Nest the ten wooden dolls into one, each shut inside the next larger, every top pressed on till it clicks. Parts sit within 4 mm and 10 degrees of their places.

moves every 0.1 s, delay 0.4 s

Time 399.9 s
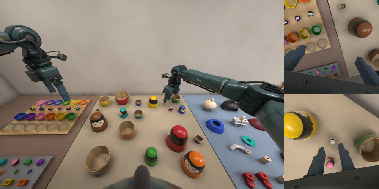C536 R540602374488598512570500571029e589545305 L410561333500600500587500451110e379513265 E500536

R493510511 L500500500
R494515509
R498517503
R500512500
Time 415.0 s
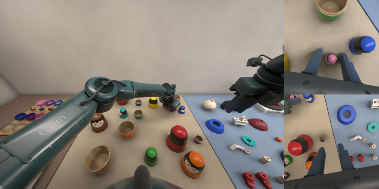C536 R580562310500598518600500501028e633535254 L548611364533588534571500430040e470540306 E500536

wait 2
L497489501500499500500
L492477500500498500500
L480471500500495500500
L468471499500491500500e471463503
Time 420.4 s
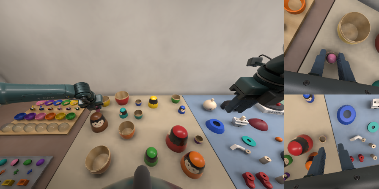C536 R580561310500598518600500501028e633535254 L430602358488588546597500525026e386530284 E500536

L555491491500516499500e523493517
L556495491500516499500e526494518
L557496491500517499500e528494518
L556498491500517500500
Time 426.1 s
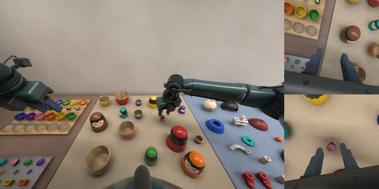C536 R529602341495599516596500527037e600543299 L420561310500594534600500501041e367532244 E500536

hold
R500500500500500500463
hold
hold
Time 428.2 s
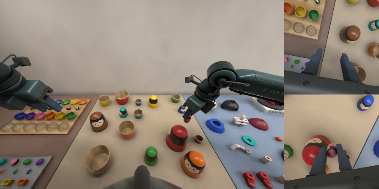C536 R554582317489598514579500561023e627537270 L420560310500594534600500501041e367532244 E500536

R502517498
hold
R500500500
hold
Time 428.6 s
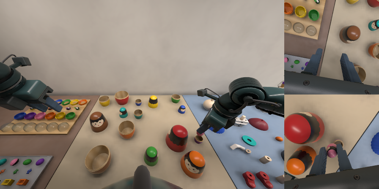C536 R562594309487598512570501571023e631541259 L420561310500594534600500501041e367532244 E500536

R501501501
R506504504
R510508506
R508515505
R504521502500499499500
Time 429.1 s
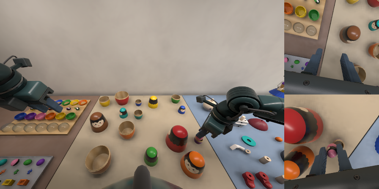C536 R563596309487598512570501571023e632541259 L420561310500594534600500501041e367532244 E500536

R501519500
R500514500501500500515
R500507500
hold
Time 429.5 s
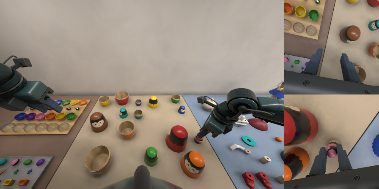C536 R566600311487598512570501571023e632542258 L420561310500594534600500501041e367532244 E500536

R500500500
hold
hold
R500488500
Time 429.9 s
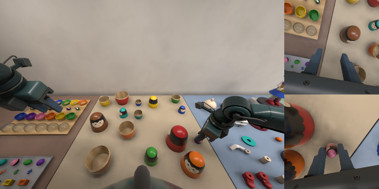C536 R566606311488598512570500571032e632544258 L420561310500594534600500501041e367532244 E500536

R500474500
R500461500
R500452500
R499448500
R499449500
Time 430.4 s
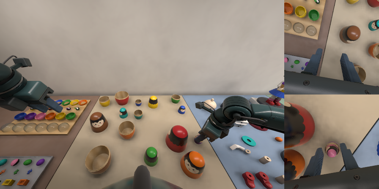C536 R566603311487598513570500571038e632543257 L420561310500594534600500501041e367532244 E500536

R500457500
R500469499499500500500
R500484500
hold
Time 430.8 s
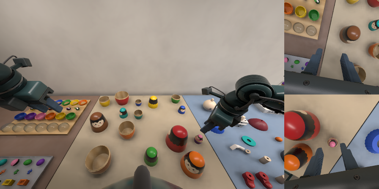C536 R566585311488598513570499571038e632540258 L420561310500594534600500501041e367532244 E500536

R500500500
hold
B498500500
B490500500
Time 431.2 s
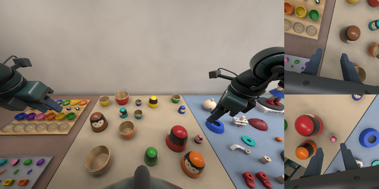C536 R566571311488599512570500571038e631536260 L420561310500594534600500501041e367532244 E500536

B478500500
B468500500
B469500500
B482500500
hold
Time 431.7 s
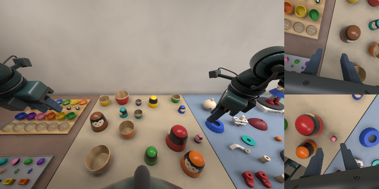C536 R566571310488599512570500571038e631536260 L420561310500594534600500501041e367532243 E500536

hold
hold
hold
hold
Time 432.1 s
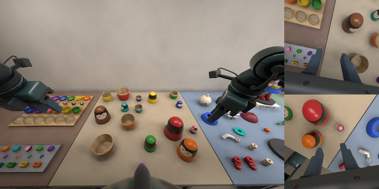C536 R566571311488598512570500571038e631537261 L420561310500594535600500501041e367532245 E500536

hold
R493497500501497501511
R484495499502494502500
R472501498502490503500
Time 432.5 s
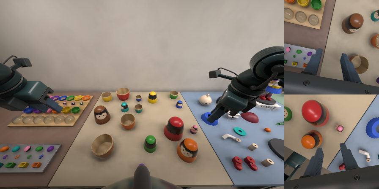C536 R566571311488599512570500571038e631536260 L420561310500594534600500501041e367532244 E500536

R464509496503487504500
R458516493504485505500
R456519490504484505500
R454521487503484506500
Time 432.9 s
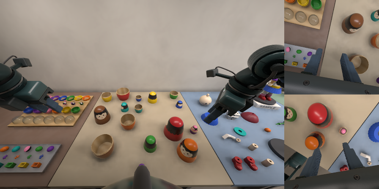C536 R559571310484598513564500577049e630536264 L420561310500594534600500501041e367532244 E500536

R454522484503484506500e486506524
R456522481502484506500e485507524
R457522478502484507500e483510524
R457523476502485507500e481514524
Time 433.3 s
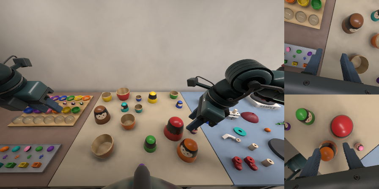C536 R543577306475596513547500588049e626537271 L420561310500594534600500501041e367532244 E500536

R459522475502485506500e477515526
R460522473501486506500e474517526
R463520473500487506500
R471516477500489505500
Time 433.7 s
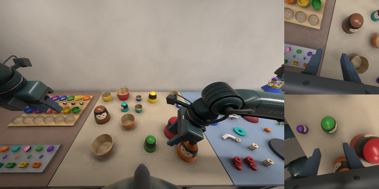C536 R524587298464593509525500597049e620541281 L420561310500594534600500501041e367533244 E500536

R479511483500492503500
R489506490500496502500
R496502497
hold
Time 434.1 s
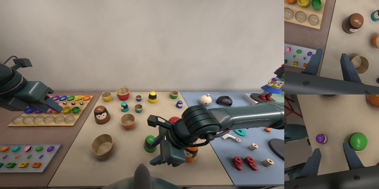C536 R508596286455589502504500600049e609548292 L420561310500594534600500501041e367532244 E500536

hold
hold
hold
hold
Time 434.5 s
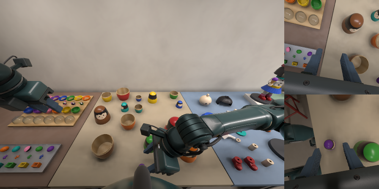C536 R504598282453588499499500600049e604552296 L420561310500594534600500501041e367532244 E500536

R500500501
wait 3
R494507497
R489515495
R487523494
R489527495
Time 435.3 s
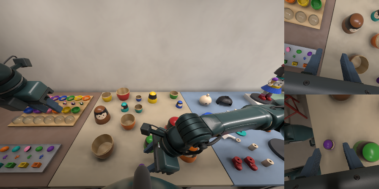C536 R504598283453588499499500600049e604552296 L420561310500594534600500501041e367532244 E500536

R493525496
R497519498
R500510500
hold
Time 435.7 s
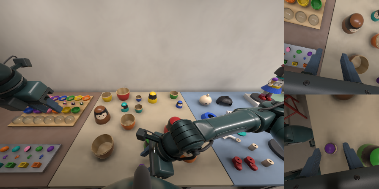C536 R500605281453588499499500600049e598559298 L420561310500594534600500501041e367532244 E500536

R500500500
R500500500500500499473
hold
hold
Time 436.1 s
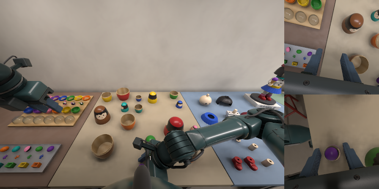C536 R498612280453588499499500600049e598562297 L420561310500594534600500501041e367532244 E500536

hold
hold
hold
R500487501500500501490e501488503
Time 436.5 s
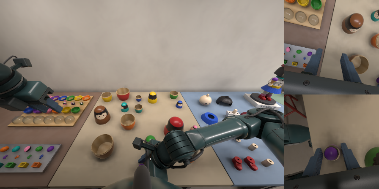C536 R498612280453588499499500600035e597562298 L420561310500594534600500501041e367532244 E500536

R502474504500502501500
R507464513500507500500
R512461522500513500500
R516464528500517500500
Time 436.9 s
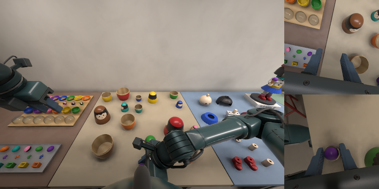C536 R498612280453588499499500600034e597562298 L420561310500594534600500501041e367532244 E500536

R519473529500518500500
R521479530500519500500
R521484528500519500500
R522487526500519500500
